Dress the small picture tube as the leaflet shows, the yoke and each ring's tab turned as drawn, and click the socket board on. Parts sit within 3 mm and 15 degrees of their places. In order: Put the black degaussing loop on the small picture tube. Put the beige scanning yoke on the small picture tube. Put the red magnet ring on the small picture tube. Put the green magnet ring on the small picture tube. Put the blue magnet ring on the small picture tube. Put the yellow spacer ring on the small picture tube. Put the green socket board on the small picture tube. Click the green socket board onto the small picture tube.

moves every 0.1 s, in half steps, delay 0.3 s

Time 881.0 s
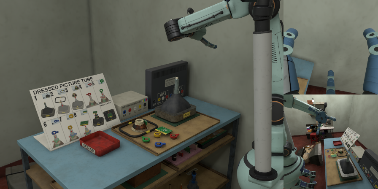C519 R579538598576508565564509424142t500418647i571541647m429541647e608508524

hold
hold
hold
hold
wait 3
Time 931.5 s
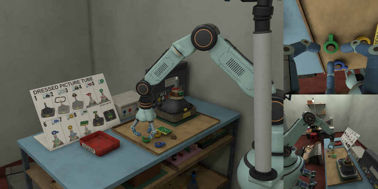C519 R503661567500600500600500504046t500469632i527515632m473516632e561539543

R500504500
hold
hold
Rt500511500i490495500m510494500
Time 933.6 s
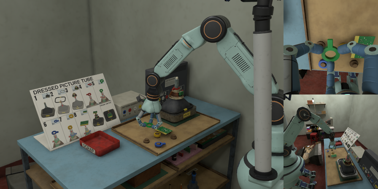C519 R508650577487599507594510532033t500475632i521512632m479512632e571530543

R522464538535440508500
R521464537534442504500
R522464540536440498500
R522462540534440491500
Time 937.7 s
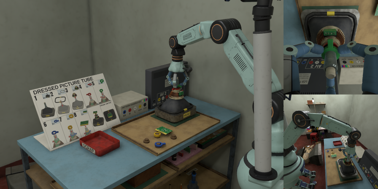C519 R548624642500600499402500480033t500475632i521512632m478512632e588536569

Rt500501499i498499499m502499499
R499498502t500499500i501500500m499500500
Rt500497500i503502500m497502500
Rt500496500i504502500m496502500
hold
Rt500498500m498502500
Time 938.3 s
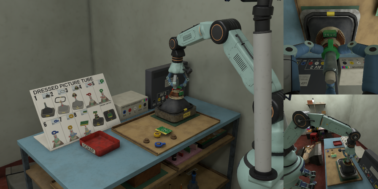C519 R548624642500600500402500480035t500474632i522513632m477512633e588536570

Rt500498500i502501500
Rt500499501
Rt500499501
hold
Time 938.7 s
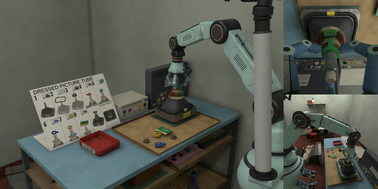C519 R548624642500600500402500480044t500470632i526515632m473515633e588536570

hold
R500472500
R499444498
R498424493500502500500
R496418486500504500500
R489438466502508501500
R481466444507514504500
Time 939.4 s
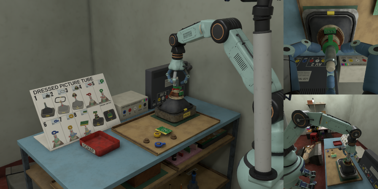C519 R548618642500600500402500480045t500469633i527515632m473515633e589535568

R473500419518520516500
R469528404530526527500
R470548394533530537500
R471560392531530542500
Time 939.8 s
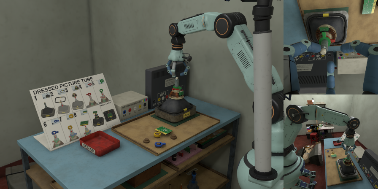C519 R546605635499600503401499487045t500469633i527515632m473515633e591527560

R472566396517530540500
R469568397503528534500
R468570401491528524500
R468568403482526518500
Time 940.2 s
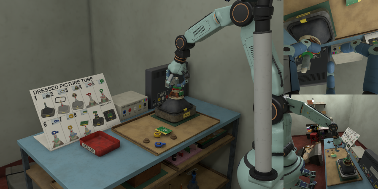C519 R538614614477593528403475505045t500469633i527515632m473515633e600513538

R466568403473526507500
R464566402466528494500
R464568402461530478500
R463566404460530466500
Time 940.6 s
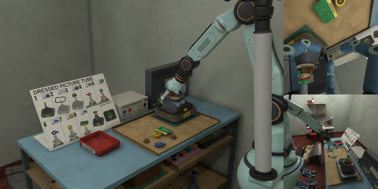C519 R530629592465588531413457526045t500469633i527515632m473515633e599512534

R463562410467524463500
R466558417474518468500
R477544437485510479500
R485530458
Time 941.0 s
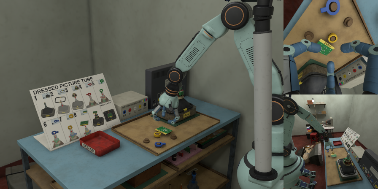C519 R523643571483598512418479553045t500469633i527515632m473515633e585518536

R493514479497500497500
R500504494498500499500
R500500500
hold
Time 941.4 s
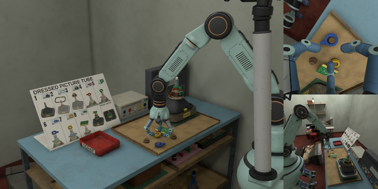C519 R517654556500600501422499562045t500469633i527515632m473515633e572526537

R500502500
R500518500500494500500
R498536501500490500500
R498544501500492500500
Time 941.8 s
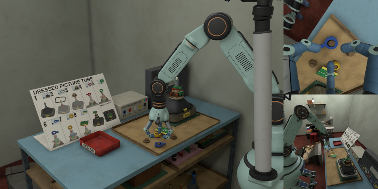C519 R517654555500600500422500562045t500469633i527515632m473515633e571527537

R500542500500496500500
R500534500
R500526500
R500514500
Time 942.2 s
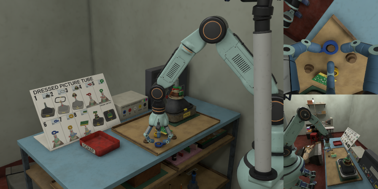C519 R517662555500600500418500558045t500469633i527515632m473515633e568530538

hold
hold
R500502500t500504500i495497500m505497500
R500504500t500511500i490495500m509495500
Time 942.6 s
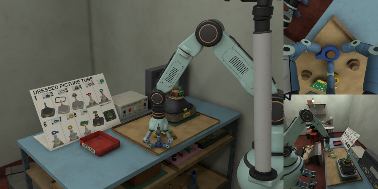C519 R517666555500600500418500558045t500469633i527515632m473515633e565533539

Rt500506500m505498500
Rt500504500i496498500m505498500
Rt500500499i499499498m503498498
R500498500t500502497i496497496m506497496
R500484500t500504497i493496495m508495495
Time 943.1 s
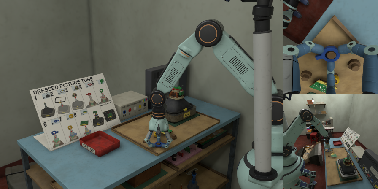C519 R517667555500600500418500558033t500475633i521512633m478513633e564533540

R503466505m507496496
R507448525501498504500i494497497
R513436548504496509500
R521430571511490518500
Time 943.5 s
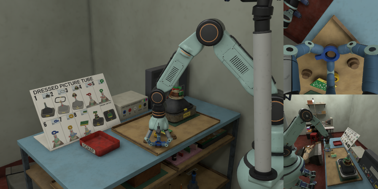C519 R517664556500600500418500558032t500475632i521512631m479512632e565533539

R526428589519484528500
R531428596527480531500
R531428596530480527500
R529428600527480516500
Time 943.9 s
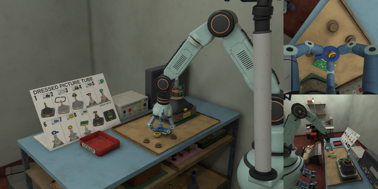C519 R520650568489599506416488553032t500475632i521512631m479511632e576524539

R527428601522480504500
R527428601516480494500
R526428599512482489500
R526426603505482483500
